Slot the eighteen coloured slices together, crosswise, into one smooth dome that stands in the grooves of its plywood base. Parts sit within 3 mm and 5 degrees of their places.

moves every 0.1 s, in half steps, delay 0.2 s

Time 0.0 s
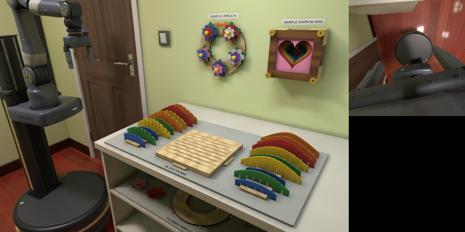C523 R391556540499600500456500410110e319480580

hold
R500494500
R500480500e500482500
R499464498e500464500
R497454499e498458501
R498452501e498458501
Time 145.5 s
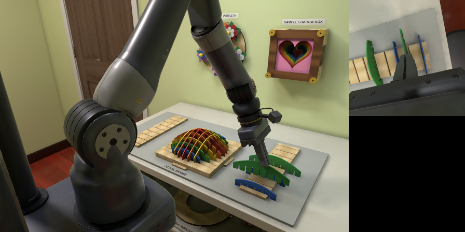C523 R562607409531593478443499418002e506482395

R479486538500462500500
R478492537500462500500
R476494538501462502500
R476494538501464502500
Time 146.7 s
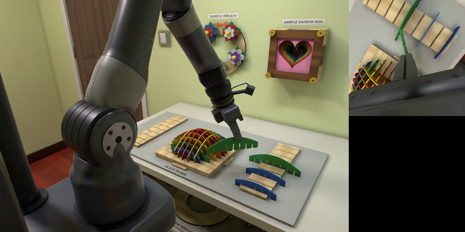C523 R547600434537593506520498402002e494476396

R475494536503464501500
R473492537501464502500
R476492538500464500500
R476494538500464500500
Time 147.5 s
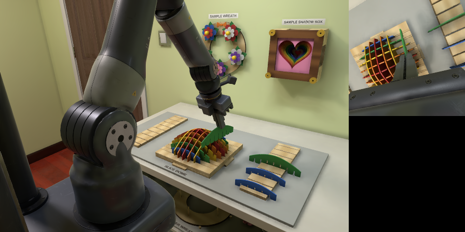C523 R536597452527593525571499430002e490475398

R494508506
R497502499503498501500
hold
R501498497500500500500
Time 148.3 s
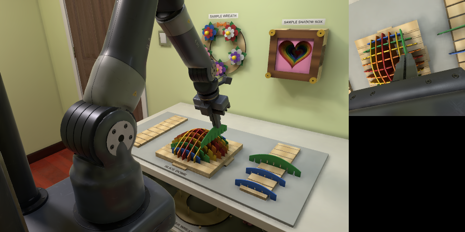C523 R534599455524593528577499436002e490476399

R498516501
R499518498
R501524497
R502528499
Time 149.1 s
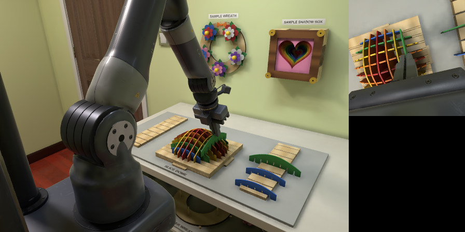C523 R534609455525593527577498436002e494481405

R501510497
hold
R499498498
hold
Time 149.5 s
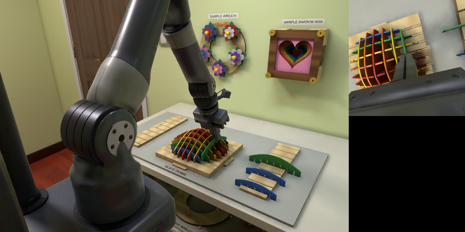C523 R534611455525593527577498436002e495482407

hold
hold
R499500498500498500510
R499500498500498500506
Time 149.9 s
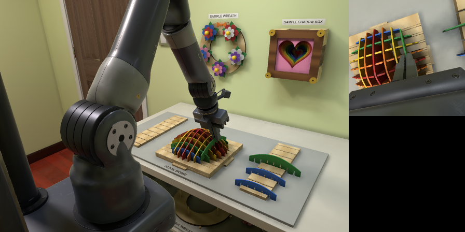C523 R534611455525593527577498436002e495482407

hold
hold
hold
hold
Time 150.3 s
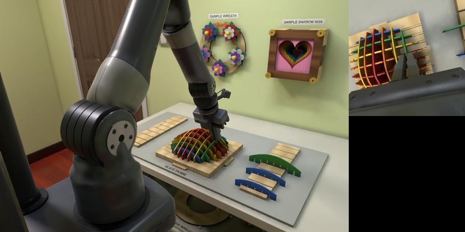C523 R534611455525593528577498436007e495482407

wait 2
R501476497
R502454496500504500500
R513438490500514500500
R525434487500522500508
R534454482500530500500
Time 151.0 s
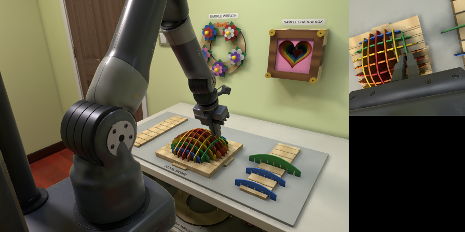C523 R535605455526593527575498434007e492478402

R539480479500536500500
R540498478500536500500
R540506478500538500500
R540510478500538500500
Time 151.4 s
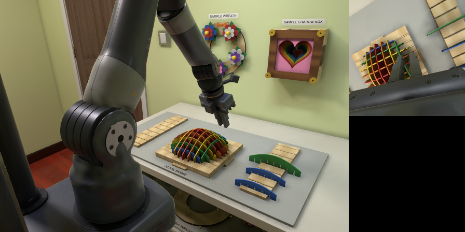C523 R542597451531593520558498418015e492476398

R539512476500536500500
R539514476500536500500
R538514477500538500500
R539514479501538497500
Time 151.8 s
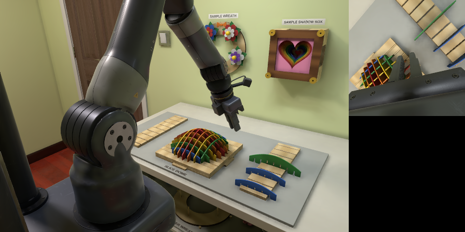C523 R551599446535593511533498406015e496479401

R539512476501536497500
R538512477500536500500
R538514477500536500500
R538514477500538500500
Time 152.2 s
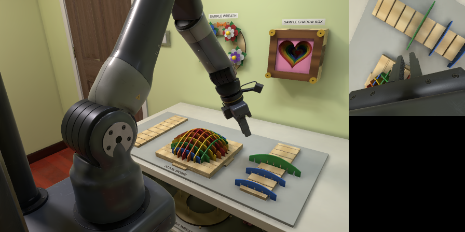C523 R560602441538593500505498400015e501483403

R537514476500538500500
R535512477502536499500
R538512477502536499500
R538514477500536500500
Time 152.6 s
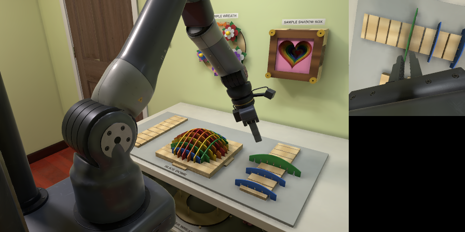C523 R567605437536593491480498402015e506487404

R538514477500536500500
R534512479500536500500
R531514479500536500500
R525518483500528500500
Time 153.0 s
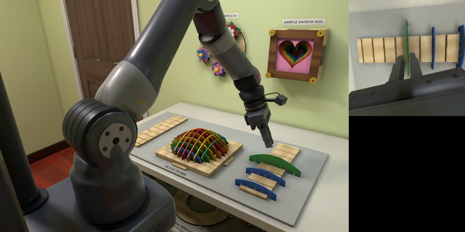C523 R576609432532593480451499413015e514494406

R516518488502516499500
R508510493501508497500
hold
hold
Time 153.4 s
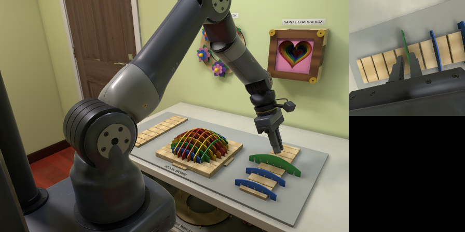C523 R581613429528593475436499423015e518498407

hold
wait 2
R497498499
hold
hold
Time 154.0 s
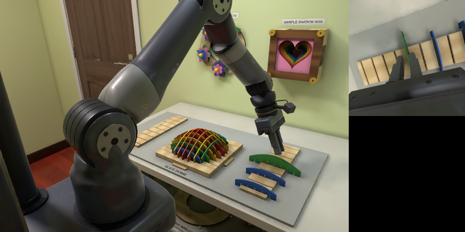C523 R581613429528592475435499424015e518498407

hold
R499510498501498502500
R501522497
R502526499
R500522500
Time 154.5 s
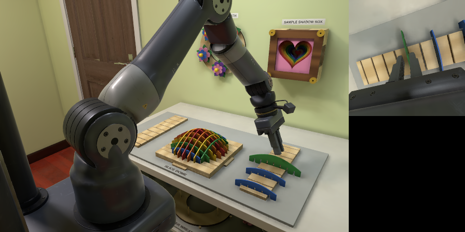C523 R581615429528593475436499423015e519499407

R497512499
hold
R499498498
R499498498500500500486
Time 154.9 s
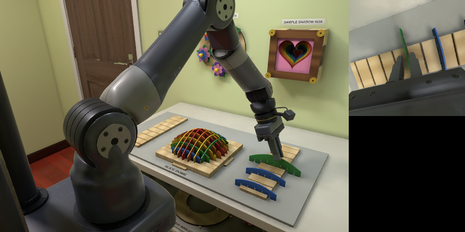C523 R581619429528593475436499423015e520501408

hold
hold
hold
R499496498
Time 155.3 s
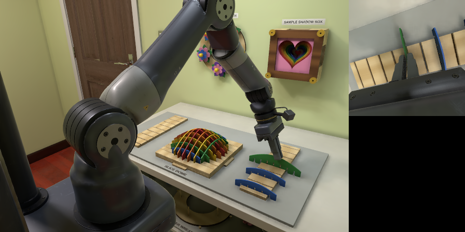C523 R581619429528593475436499423003e520501408

R499478498
R497456499502498499500
R487432506502492499500
R473418514500484500500
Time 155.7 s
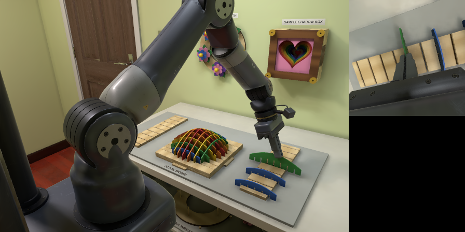C523 R581615429528593475436499423002e519500408

R459428525498476501500
R449452531498468501500
R445472536500464500500
R445484536500464500500
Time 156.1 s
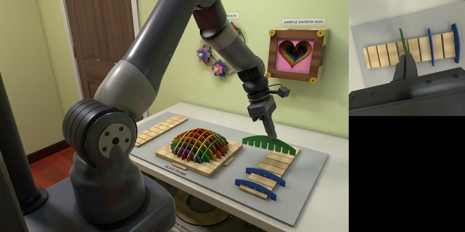C523 R573600434532593481451499413002e508488404

R442488535501464502500
R440488536501464502500
R442488535500464500500
R442488535500464500500
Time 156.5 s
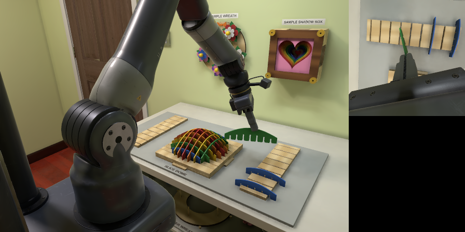C523 R560597443536593491477499403002e499482404

R442488535501464502500
R443488537501466502500
R442488535500464500500
R442488535500464500500
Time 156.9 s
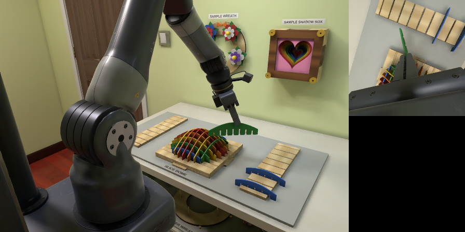C523 R548594451537593501504499400002e492479403

R442488535501466502500
R442488535501466502500
R444488534500464500500
R442488535500464500500
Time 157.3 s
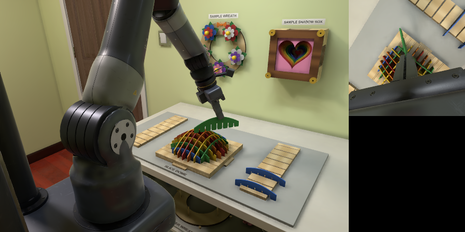C523 R536592459535593509528499404002e487477403

R439488535501464502500
R439490535501464502500
R442492535500464500500
R442498535500464500500
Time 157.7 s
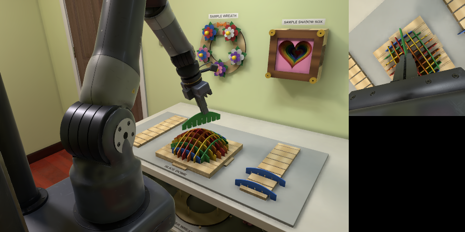C523 R524590467531593519553499415002e481475402

R446518530501468502500
R454538525501472502500
R473544517500482500500
R487538506
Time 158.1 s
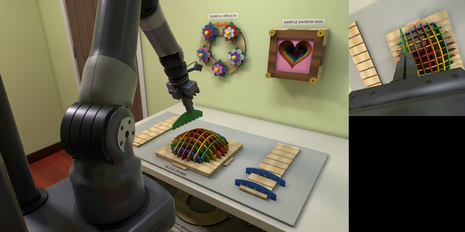C523 R511592474525593526573499432002e477475404

R497522499
hold
hold
hold
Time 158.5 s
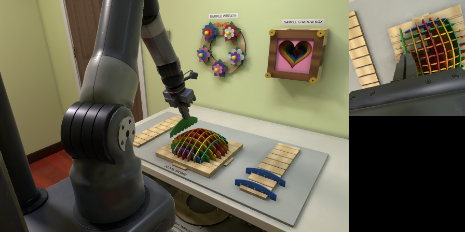C523 R509599476524593527577499436002e478478410

hold
hold
R502500496
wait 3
R501504497
R501512497501498497500
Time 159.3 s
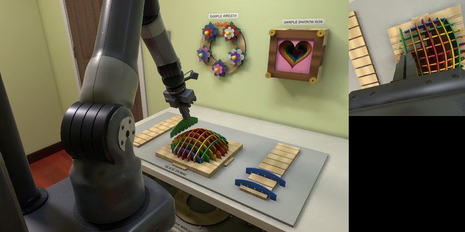C523 R509599476524593527577499436002e478478410

R501516497
R501518497
R501522497
R501526497
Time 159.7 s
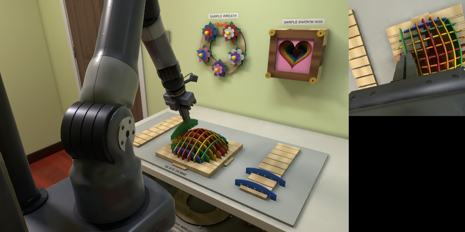C523 R509603476525593528577498436002e478480412

R500526500
R501524497
R501520497
R501516497
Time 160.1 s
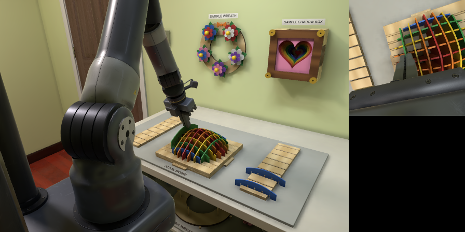C523 R509609476525593527577498436002e480483416

R499510498
hold
hold
hold
